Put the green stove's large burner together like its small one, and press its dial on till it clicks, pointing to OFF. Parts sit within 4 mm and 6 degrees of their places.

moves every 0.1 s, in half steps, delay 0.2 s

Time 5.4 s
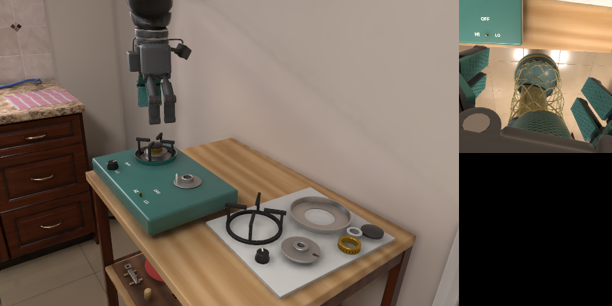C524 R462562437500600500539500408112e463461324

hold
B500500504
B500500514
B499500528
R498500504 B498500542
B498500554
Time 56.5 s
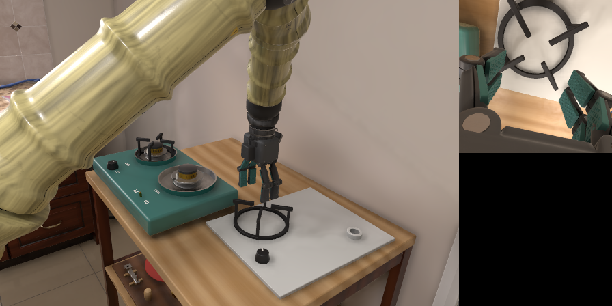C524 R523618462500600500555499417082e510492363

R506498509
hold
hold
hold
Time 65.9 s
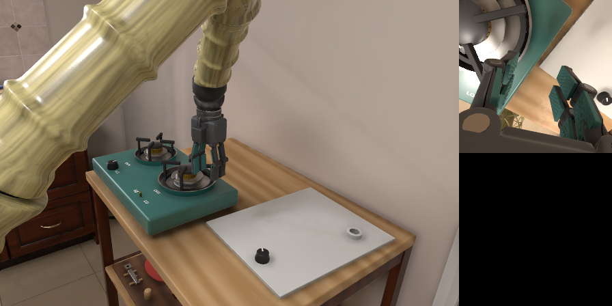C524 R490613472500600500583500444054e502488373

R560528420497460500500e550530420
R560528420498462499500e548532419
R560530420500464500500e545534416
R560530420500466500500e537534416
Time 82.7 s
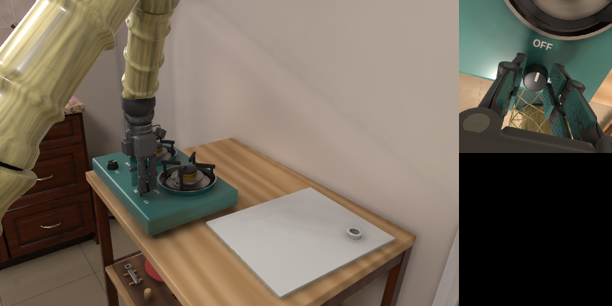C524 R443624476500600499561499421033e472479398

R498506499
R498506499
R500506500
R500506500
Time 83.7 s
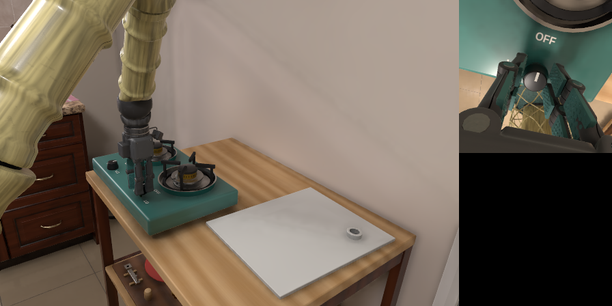C524 R442625475500600500561500421033e471479399

R500502503
R496502499
R497502498
R502502497
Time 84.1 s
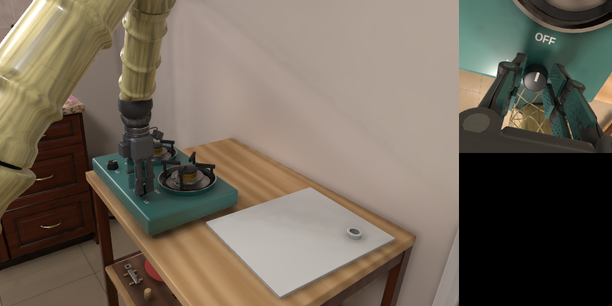C524 R442625475500600499561499421033e471479399

R502502501
R499502504
R498504503
R498506499
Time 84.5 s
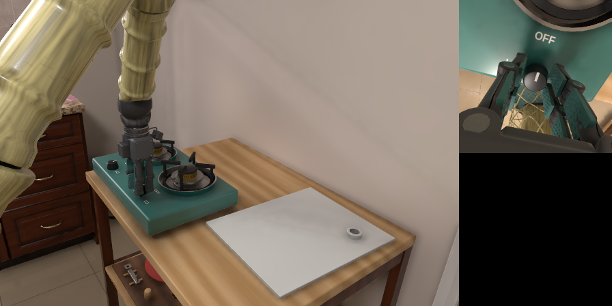C524 R442625474500600499561499421033e470479399

hold
R498506499
hold
hold
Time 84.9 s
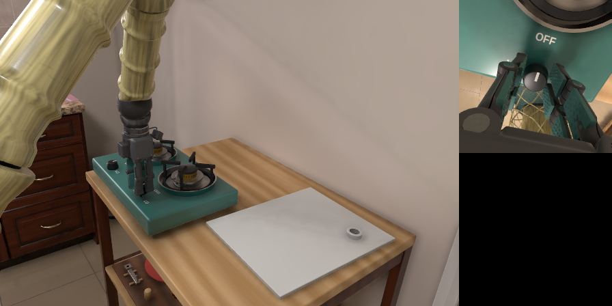C524 R442625475500600500561500421033e470479399

R498504496
R496502495
R500502497
R503502502
R500502503
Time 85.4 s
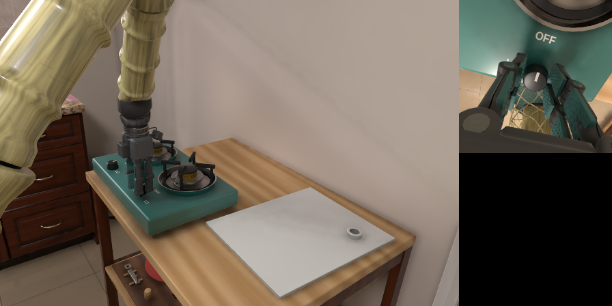C524 R441625474500600499561499421033e470479399

R497502500
R498502499
R502502497
R502502501
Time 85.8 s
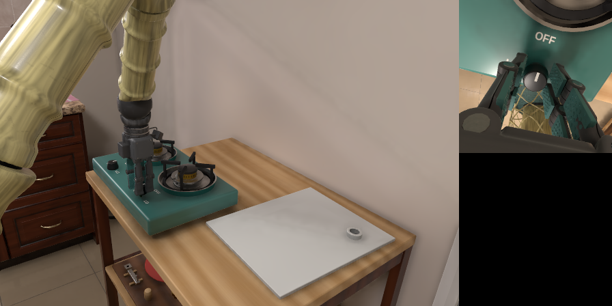C524 R441625474500600499561499421033e470479399

R498502506
R498504503
R498506499e506504502
Re507504500
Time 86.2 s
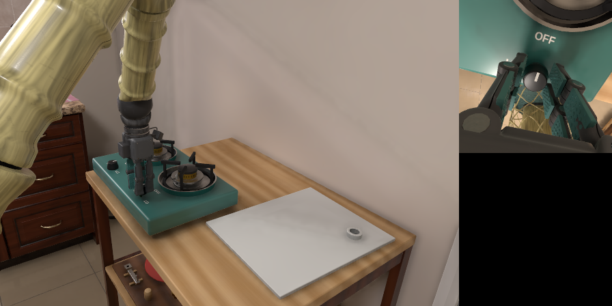C524 R442625474500600499561499421033e470479399

hold
hold
R504496501
R511488505
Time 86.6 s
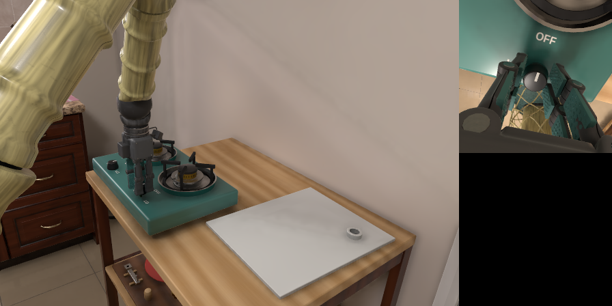C524 R441625475500600500561500421033e471479399

R520488514
R522496518
R518500516
R510500510
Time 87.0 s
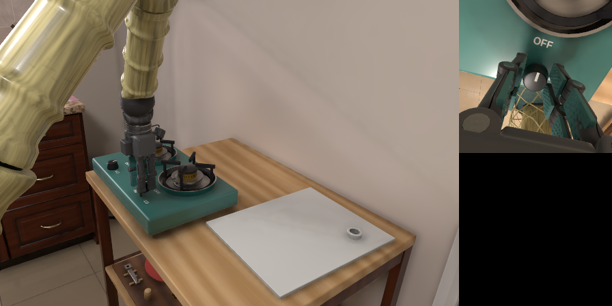C524 R443624475500600499561499421033e472479398

hold
R500500500
R500500500
hold
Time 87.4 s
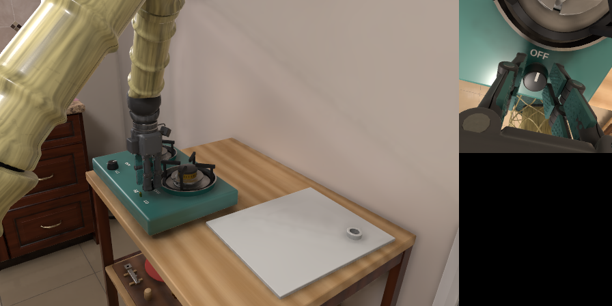C524 R446624478500600499561499421033e474481398

hold
hold
R489500492
R477502484
R476502483
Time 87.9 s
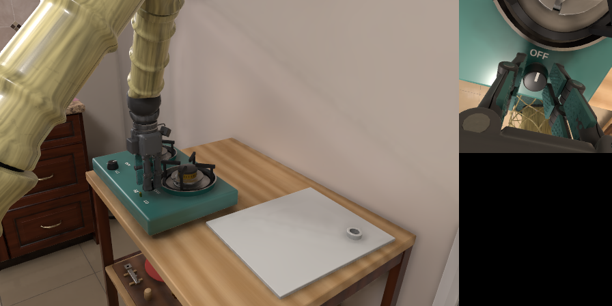C524 R447624478500600499561499421033e473481398

R480500486
R490502493e503500500
R495504497
R498506499
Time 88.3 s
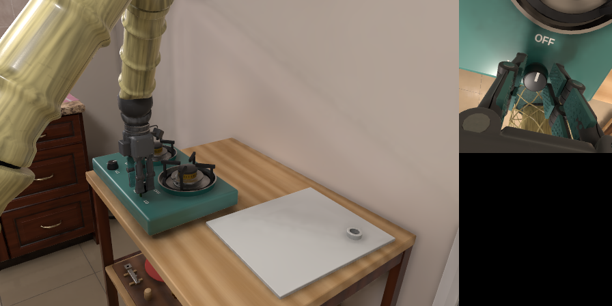C524 R442624475501600499561499421033e470478398

R500506500
R500506500
R500506500
hold
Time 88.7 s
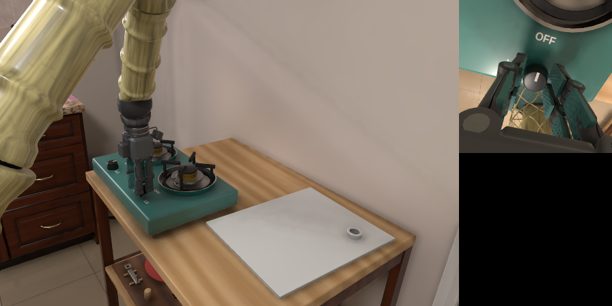C524 R442625475500600499561499421033e471479399

hold
R500504497
R498504496
R498502499
R502502501
R500502503
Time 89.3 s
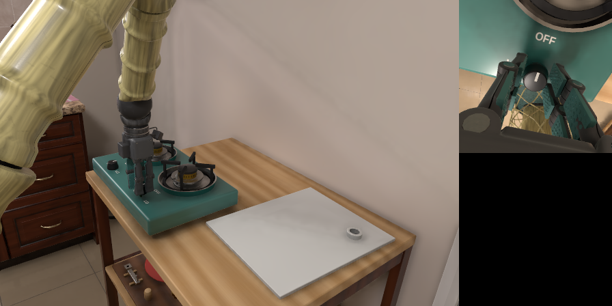C524 R441625474500600500561500421033e471479399

R497502500
R498502499
R502502497
R501502498
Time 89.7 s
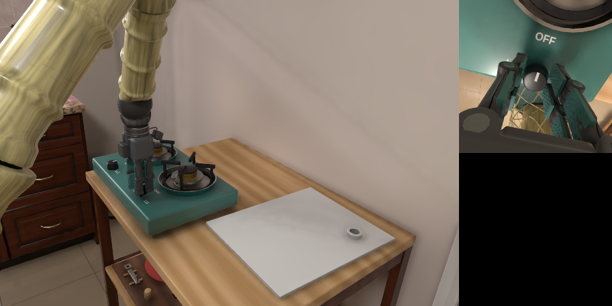C524 R441625475500600499561499421033e470479399

R498502503
R498504503
R500506500
hold
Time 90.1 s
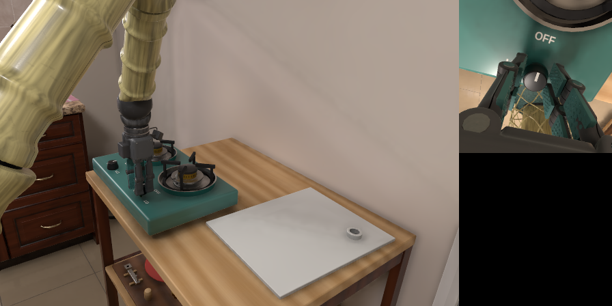C524 R442625474500600499561499421033e470479399

R498506499
hold
R501506498
hold
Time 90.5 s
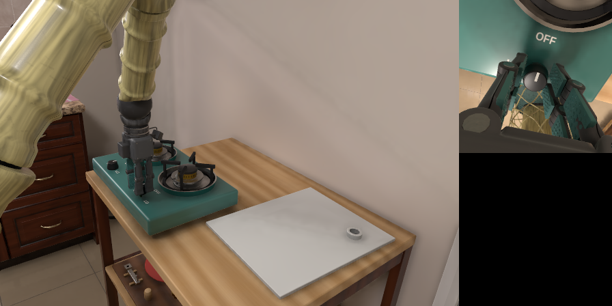C524 R441625475500600500561500421033e470479399

R501504496
R502502494
R501502498
R501502506
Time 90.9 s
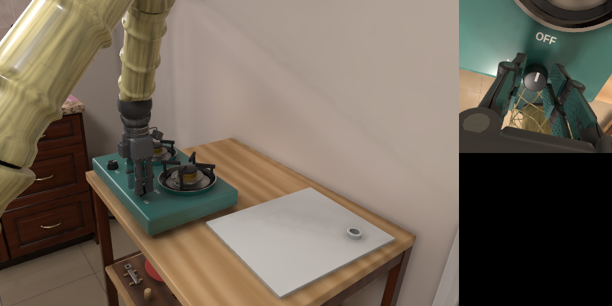C524 R441625474500600500561500421033e470479399

R498502503
R495502497
R498502496
R503502500
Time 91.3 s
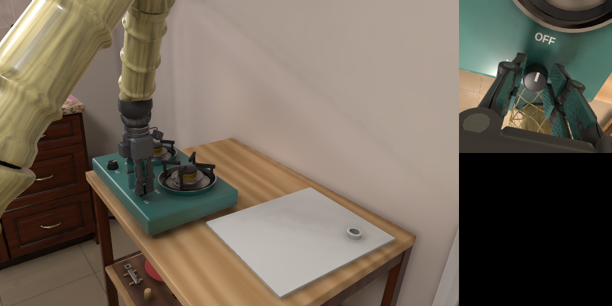C524 R442625474500600499561499421033e470479399

R502502504
R497502505
R496504502
R498506499
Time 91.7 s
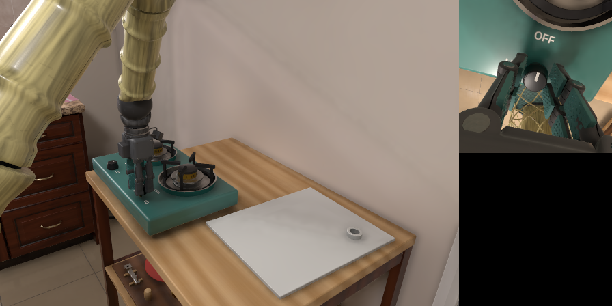C524 R442625474500600499561499421033e470479399

hold
hold
R505496503
R511488505e514504490
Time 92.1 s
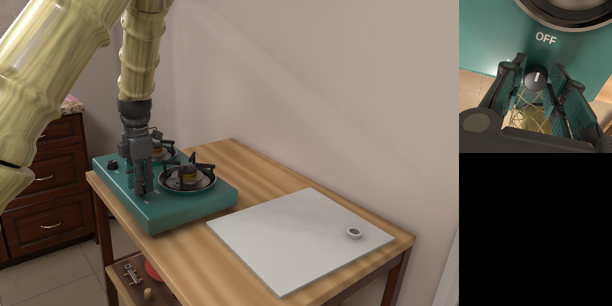C524 R441625474500600500561500421033e470479399

R518488513
R523496516
R518500516
R510502510
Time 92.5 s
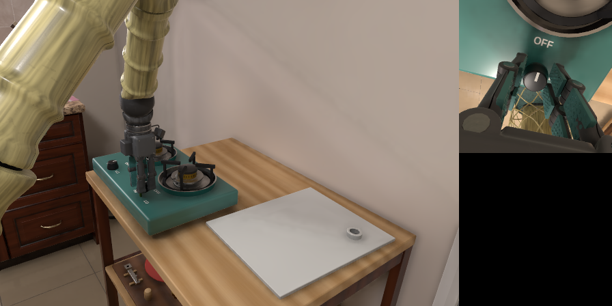C524 R443624475500600499561499421033e472480398

hold
hold
R500498500
hold
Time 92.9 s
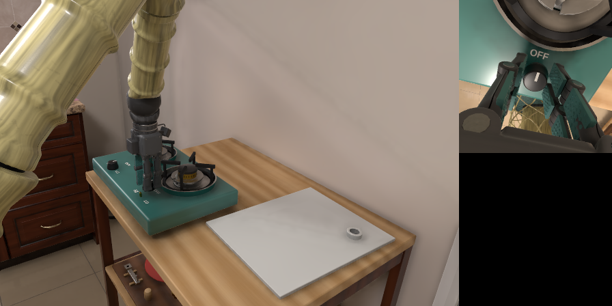C524 R446624478500600499561499421033e474481398

hold
hold
R489500492
R478502487500502500500
R474500484
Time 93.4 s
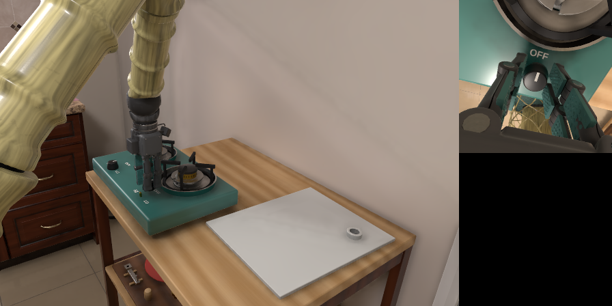C524 R446624478500600499561499421033e474481398

R479500485500502500500
R487504491
R493506495
hold
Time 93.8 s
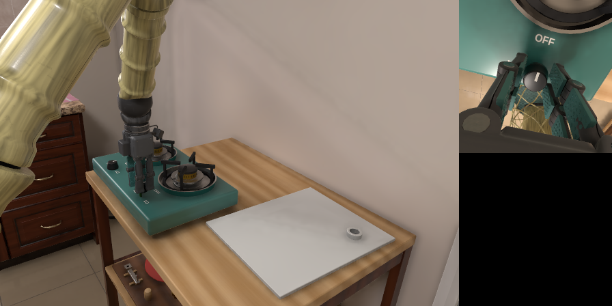C524 R442624475501600499560499420033e470478398

hold
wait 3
R498502499
R498504499
R501506498
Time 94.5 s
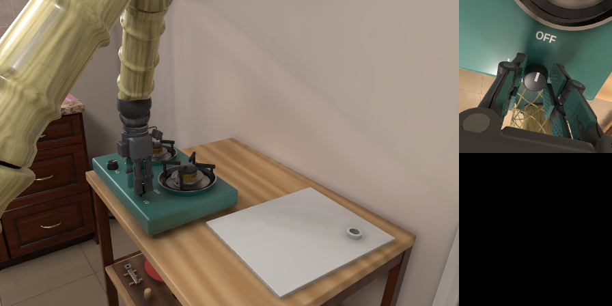C524 R441625474500600499560499420033e469478399

hold
hold
hold
hold
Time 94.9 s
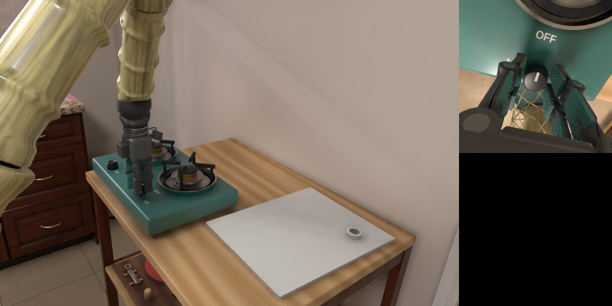C524 R441626474500600500560500420033e469479399

hold
R502502501
hold
R502502501
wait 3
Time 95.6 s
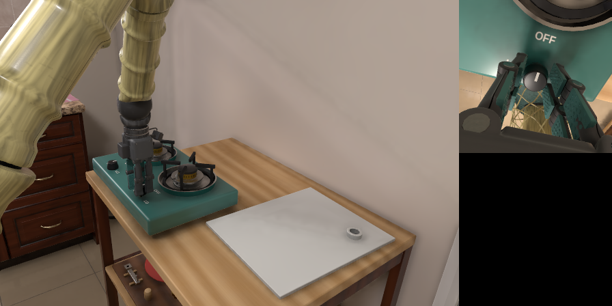C524 R441626474500600499560499420033e469479399

R500504500e506504502
R498510499
R498512499
R498512499
R500512500
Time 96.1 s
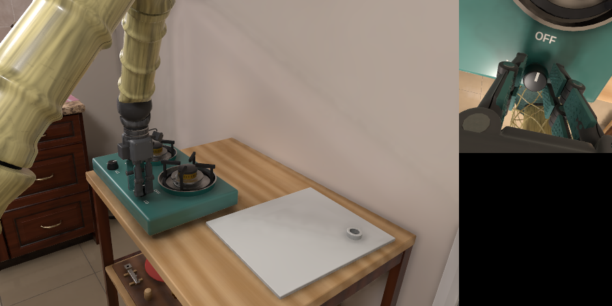C524 R441627474500600499560499420033e470479400

R500512500
R500514500
R500518500
hold
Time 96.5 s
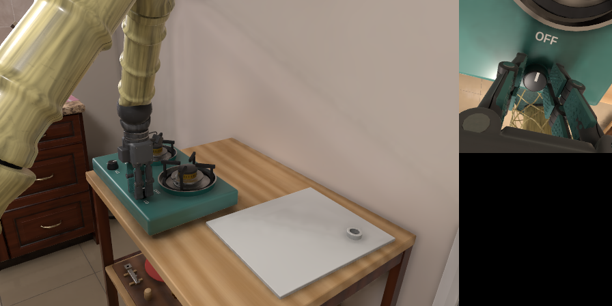C524 R441629474500600499560499420033e470480401

hold
hold
R500510500
R498502499
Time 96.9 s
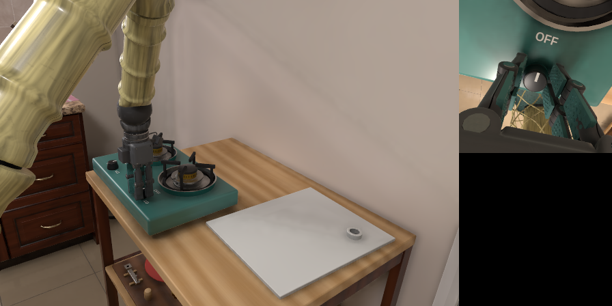C524 R441629474500600500560500420033e470481401

R498496499
R498492499
R498490499
R501490498
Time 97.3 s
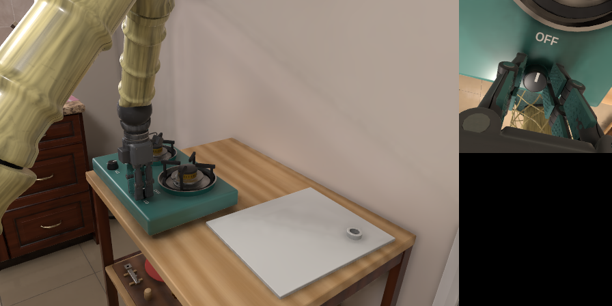C524 R441629474500600500560500420033e469480401

hold
hold
R500490500500500500537
hold
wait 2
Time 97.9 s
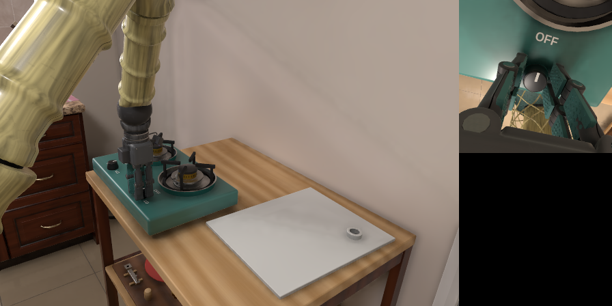C524 R441629474500600500560500420036e469480401

hold
hold
R498484499
R498458499e506484475
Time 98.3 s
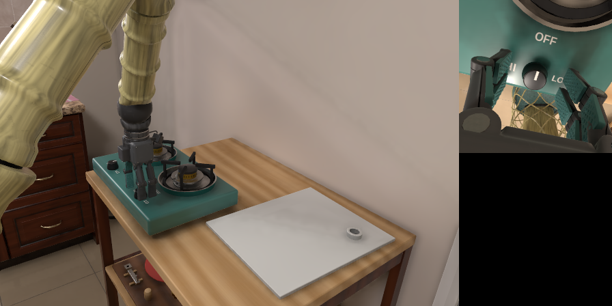C524 R441628474500600500560500420070e470480400

R495432497e508474457
R492416494e505466447
R485408490e499464443
R479410485e495462442
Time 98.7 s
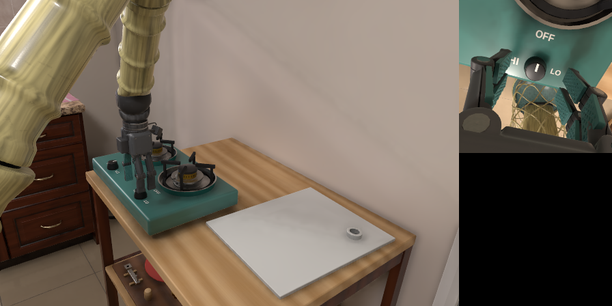C524 R441620474500600500560500420070e470476395

R477422484e493468451
R482438484e493476461
R487460491e496486475
Re500496490
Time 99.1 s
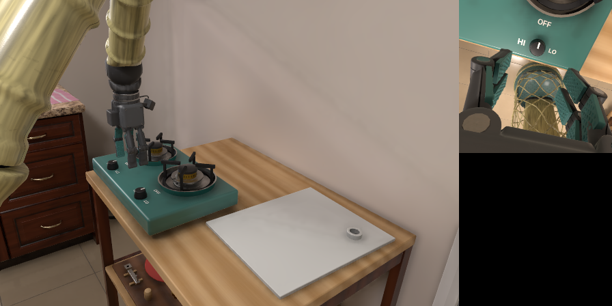C524 R437601471500600500560500420070e469468383

R497498500
hold
hold
hold
